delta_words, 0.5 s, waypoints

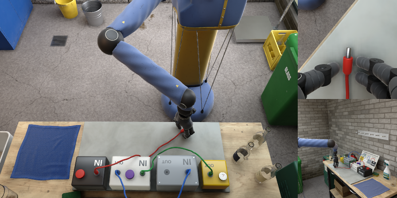R 170 1245 566, 5 100 1, 59 -3 -81, 28, tips 0 -26 176, 15 24 178, -15 25 178. Base. Camera 1283, -2 85 53, 100 2 0

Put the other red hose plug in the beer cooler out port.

R down 1 tipaway 0 close 11t500506500i500493500m500493500 B500500500
